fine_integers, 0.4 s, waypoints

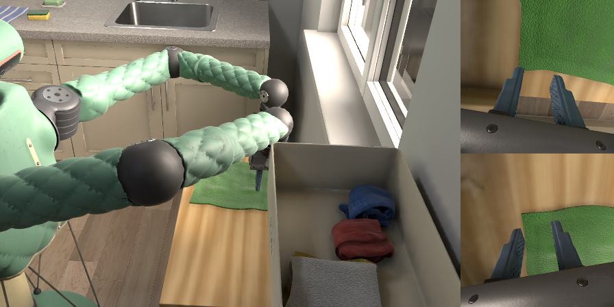R 699 305 98, -6 -2 -100, -93 -36 7, 33. L 643 528 71, -7 -1 -100, -98 -18 7, 33. Camera 897 -750 933, -23 79 -56, 96 30 3
69903,30487,9782,25492,-17405,-602,3281,64274,52767,7101,23650,-19794,-715,3290

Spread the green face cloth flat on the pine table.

70541,32647,6324,25301,-17635,-758,3281,65029,52836,5854,24033,-19277,-696,3290
